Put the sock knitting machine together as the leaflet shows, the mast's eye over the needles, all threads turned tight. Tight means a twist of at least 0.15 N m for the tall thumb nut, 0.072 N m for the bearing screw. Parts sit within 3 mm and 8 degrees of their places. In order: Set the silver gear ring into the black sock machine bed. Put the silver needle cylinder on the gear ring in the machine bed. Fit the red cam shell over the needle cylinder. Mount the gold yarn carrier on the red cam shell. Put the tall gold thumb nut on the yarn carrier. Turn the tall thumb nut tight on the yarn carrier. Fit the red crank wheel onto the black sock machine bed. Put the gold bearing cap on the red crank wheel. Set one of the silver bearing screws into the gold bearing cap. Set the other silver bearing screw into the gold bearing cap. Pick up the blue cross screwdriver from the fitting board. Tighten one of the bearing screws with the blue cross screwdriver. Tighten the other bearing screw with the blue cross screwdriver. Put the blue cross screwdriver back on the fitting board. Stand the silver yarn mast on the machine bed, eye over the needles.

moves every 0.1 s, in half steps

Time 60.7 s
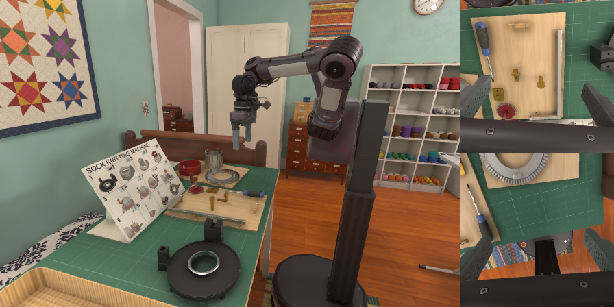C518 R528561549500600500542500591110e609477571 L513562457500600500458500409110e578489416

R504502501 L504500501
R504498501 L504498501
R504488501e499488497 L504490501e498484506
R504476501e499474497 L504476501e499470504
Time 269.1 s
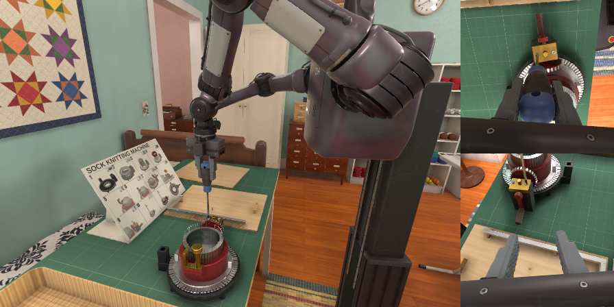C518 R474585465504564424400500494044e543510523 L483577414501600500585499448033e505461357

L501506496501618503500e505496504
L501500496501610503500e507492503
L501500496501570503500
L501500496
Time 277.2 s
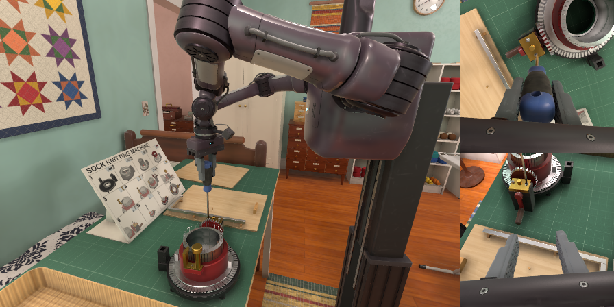C518 R474585465504564424400500494044e543510523 L483576413500600499438500422033e494482345

L501518498502570501500e504488506
L501518498502610501500e507480509
L501518496500616500500e505484509
L501518496500616500500
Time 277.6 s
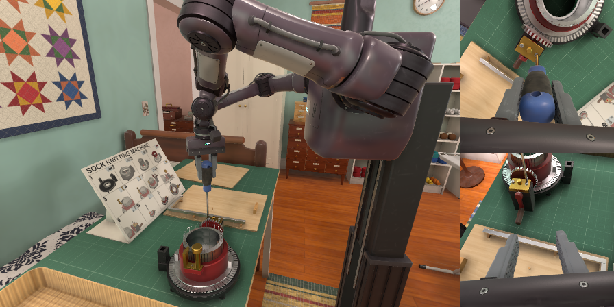C518 R474585465504564424400500494044e543510523 L483576414500600500403500477033e495478347

L502518494500610500500
L502518494500570500500
L504518495500526500500
hold
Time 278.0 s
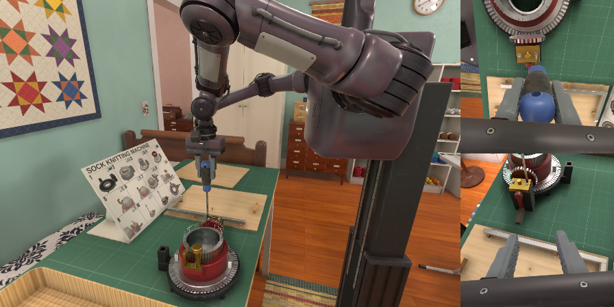C518 R474586465504564424400500494044e543510523 L483576414500600500404500529033e496475347

hold
L502518494
L502516494
L502508494
L504498495503494499500
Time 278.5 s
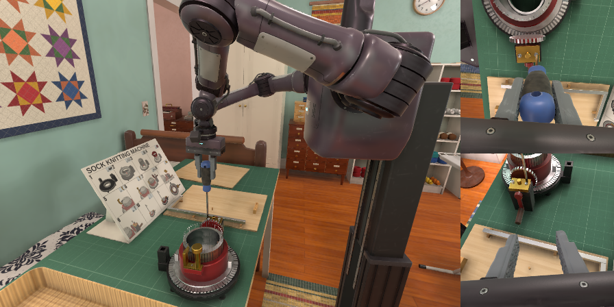C518 R474586465504564424400500494044e543510523 L483576414500600501404500529033e496475347

L504498495503452499500
L505498498500408500500e494514493
L505498498500390500500
L504498500500386500500
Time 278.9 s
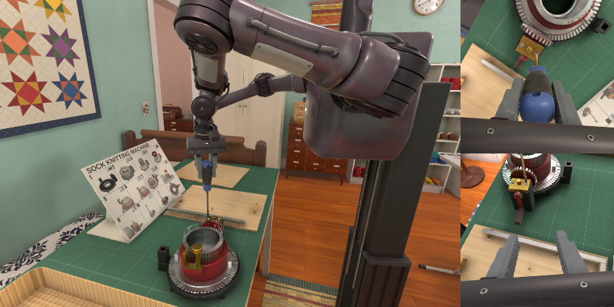C518 R474585465504564424400500494044e543510523 L483575414500600501408500461033e495479345

L503502499500384500500e492526499
L501502498500394500500
L501502498500436500500
L503502497501478498500
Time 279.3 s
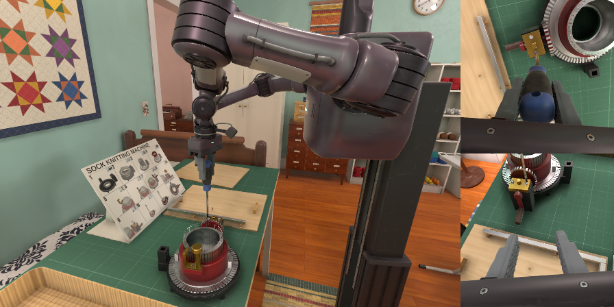C518 R474586465504564424400500494044e543510523 L483576414499600500448500415033e494484344

hold
hold
hold
hold
L501504498
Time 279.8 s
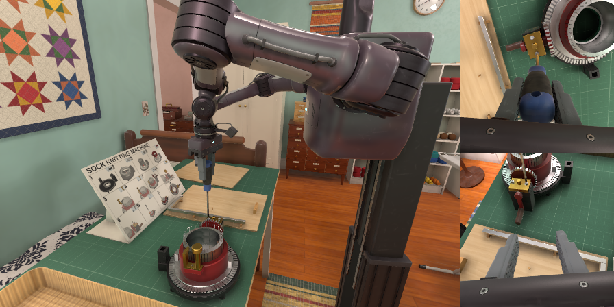C518 R474585465504564424400500494044e543510523 L483576414500600501448500415033e493484343

L503506499
L503512497500498500500
L503516497500506500500
L503512497500548500500e503486508
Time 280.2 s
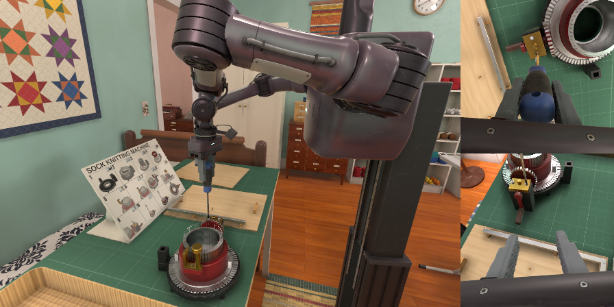C518 R474585465504564424400500494044e543510523 L483577414500600501442500418033e493485344

L501510496500584500500e506476511
L501510496500562500500
L501510496500524500500
hold
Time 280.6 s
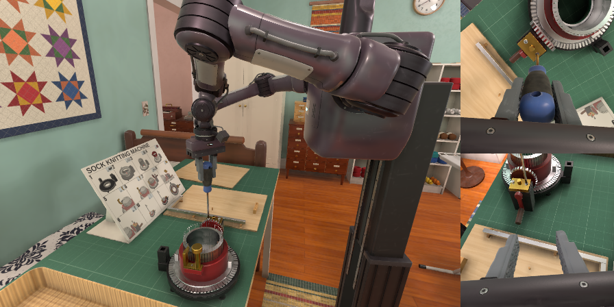C518 R474586465504564424400500494044e543510523 L483577414500600501417501444033e494482345

hold
hold
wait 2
L503510497500526500500
L503510497502552501500
